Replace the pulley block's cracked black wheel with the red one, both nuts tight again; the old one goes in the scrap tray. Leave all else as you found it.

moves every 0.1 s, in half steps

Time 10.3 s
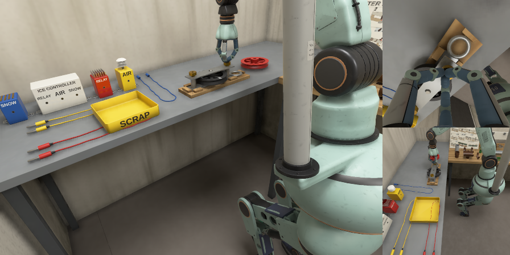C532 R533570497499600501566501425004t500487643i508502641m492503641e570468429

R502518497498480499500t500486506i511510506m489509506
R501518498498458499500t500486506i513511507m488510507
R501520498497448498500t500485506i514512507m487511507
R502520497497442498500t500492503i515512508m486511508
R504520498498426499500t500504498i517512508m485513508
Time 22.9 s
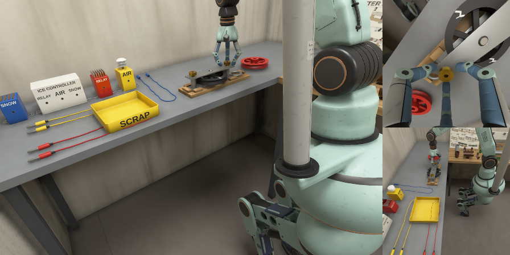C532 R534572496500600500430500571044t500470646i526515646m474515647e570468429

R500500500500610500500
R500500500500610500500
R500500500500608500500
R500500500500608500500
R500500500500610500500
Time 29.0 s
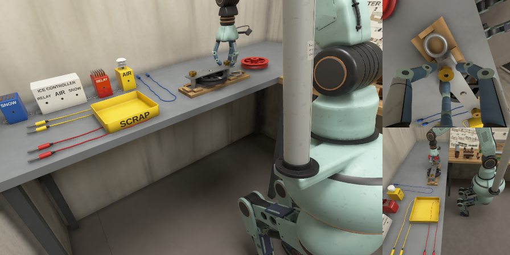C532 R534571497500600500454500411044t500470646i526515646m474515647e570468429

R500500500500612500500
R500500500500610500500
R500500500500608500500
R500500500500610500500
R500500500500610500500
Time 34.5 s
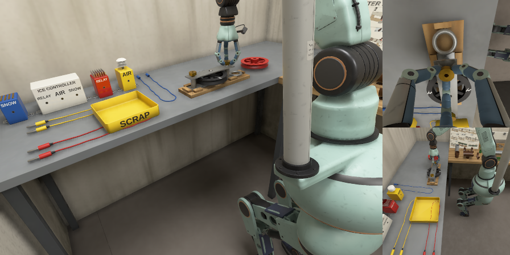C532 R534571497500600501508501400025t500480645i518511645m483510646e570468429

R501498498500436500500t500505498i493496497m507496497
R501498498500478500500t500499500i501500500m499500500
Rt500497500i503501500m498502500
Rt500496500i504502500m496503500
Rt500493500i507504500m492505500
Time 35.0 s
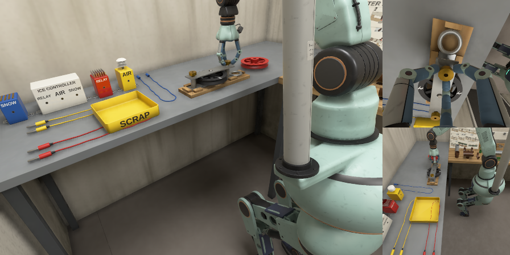C532 R534571496500600500527501404032t500476646i521512646m480511646e570468429

Ri505503500m493504500
Ri503502501
hold
hold
R500500500500542500500
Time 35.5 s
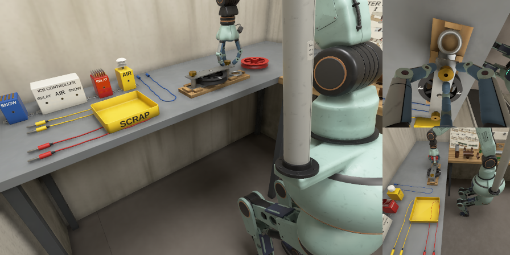C532 R534571496500600501522501403045t500470646i526515647m473515646e570468429

R500500500498584499500
R500500500498600499500t500500501
R499500502500602500500
R499500502500604500500
R500500500500602500500
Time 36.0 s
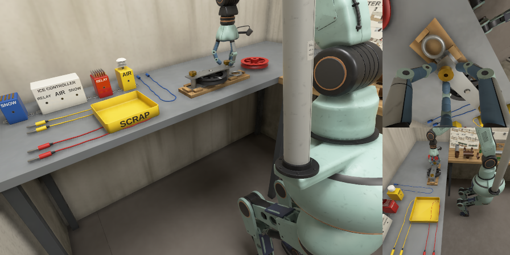C532 R534571496500600500433500425045t500470647i526515647m473515646e570468429

R500500500500602500500
R500500500500602500500
R500500500500602500500
R500500500500602500500
R500500500500602500500
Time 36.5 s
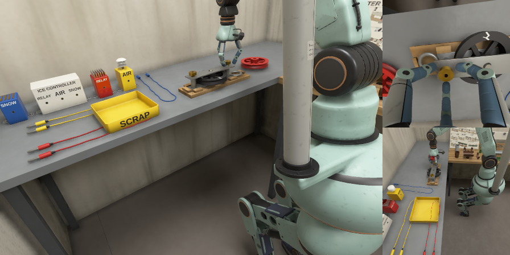C532 R534571497500600501401500513045t500470647i526515647m473515646e570468429

R500500500498602499500t500506500i496498500m504498501
R500500500498602499500m509495501
R500500500500594500500t500506500i495498500m504498500
R500500500500558500500t500505500i496497500m505497500
R500500500500520500500t500501500i498499500m502499500
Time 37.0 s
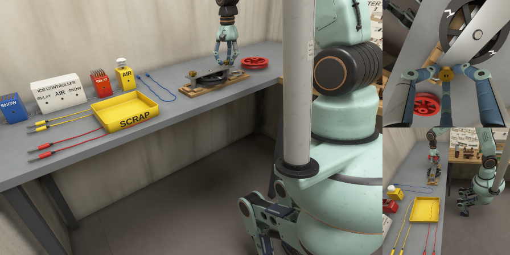C532 R534571496500600500435500576032t500477647i521512647m479512647e570468429

Rt500508497i491494496m511493496
R500500500500492500500t500513494i485491492m517490491
R500500500500456500500t500507497i493496497m510494495
R500498500500418500500t500507497i493496497m511494495
R500498500500402500500t500508496i492495496m512494494
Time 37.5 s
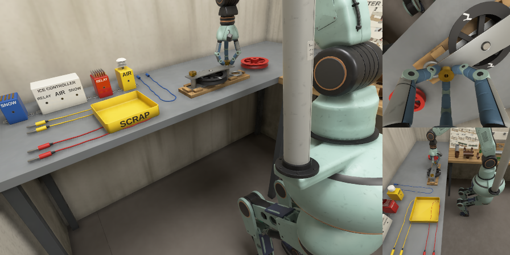C532 R534571497500600500410500544026t500479646i518511646m481510646e570468429

R500498500500398500500t500510496i490494495m514493493
R500498500500398500500t500512495i488493494m516492492
R498498499500398500500t500514494i484491492m519489490
R498498499500398500500t500515493i483490491m520489489
R500498500499398502500i484490491
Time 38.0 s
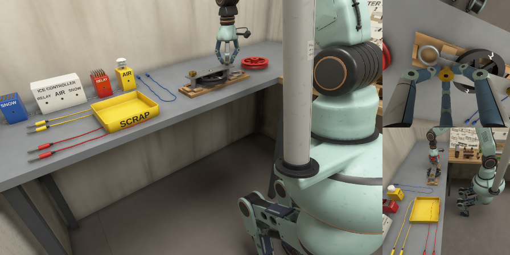C532 R534571497500600500413500451025t500479646i518510645m482510646e570468429

R500498500499396502500t500514494i485491492m519490490
R498498499502398501500
R498498499502398501500t500513494i486492492m518490490
R500498500500398500500i486492493m517490491
R500500500500398500500i486493493m516490491
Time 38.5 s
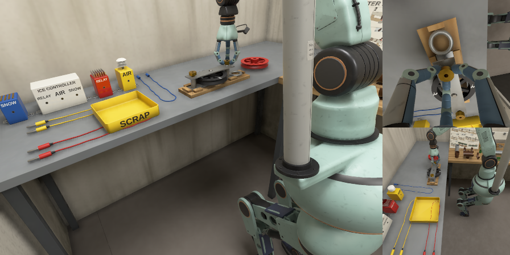C532 R534571497500600500491500400025t500479646i518510645m482511646e570468429

R500500500500404500500
R500496500500442500500
R500494500500478500500
Rt500511496i488494495m514491493
Rt500509497i490495496m511492495
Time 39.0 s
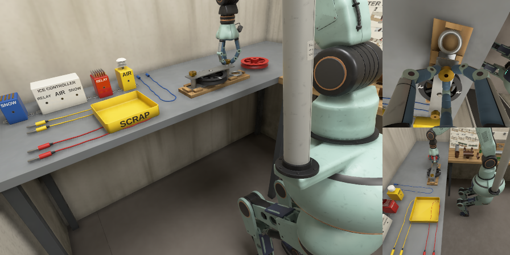C532 R534570497500600500528500404025t500479646i518510645m482511646e570468429

Rm511492494
Ri491496496m511493495
R500498500500502500500t500507497i493497497m509494496
R500486500500504500500t500506497i494497497m508495496
R498474503500510500500i495497498m507495497
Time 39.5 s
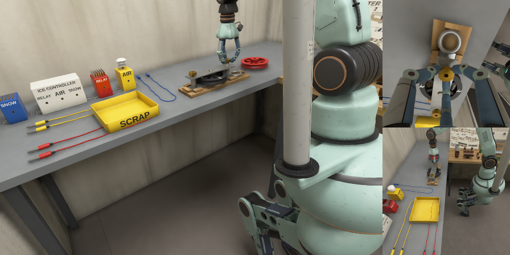C532 R534568497500600500525500403026t500479646i519511646m482511647e570468428

R490470515500534500500t500505498
R479474529500560500500t500508497i492496496m510493495
R470484545500580500500t500511496i488494495m514491493
R465492553500592500500t500512495i487493494m515490492
R462496557500598500500
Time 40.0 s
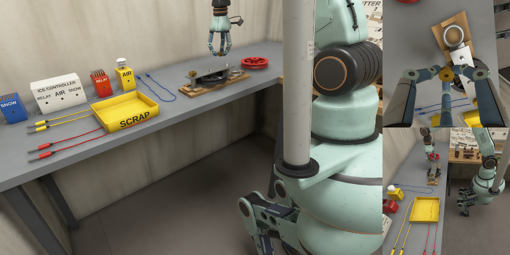C532 R528563506500600500468500405026t500479646i518511646m482511647e567472434

R461498558500600500500t500510495i488493494m514491492
R461506558500600500500t500510496i489494495m513491493
R462514557500600500500t500509496i490494495m513492493
R466528552500598500500t500511495i488493494m514491492
R470540545500600500500
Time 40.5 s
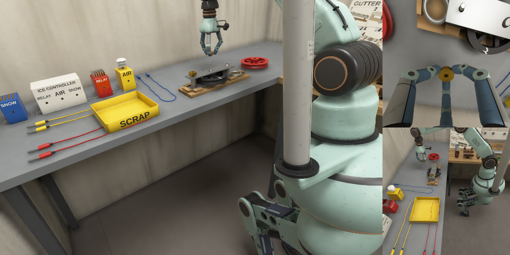C532 R517567522500600500402500480026t500479646i518510645m482510646e559486447

R477554535500600500500i487493494
R484562526502600501500t500512495m515490492
R488564516503596500500i486493493
R493562510501590498500
R497552505500572500500
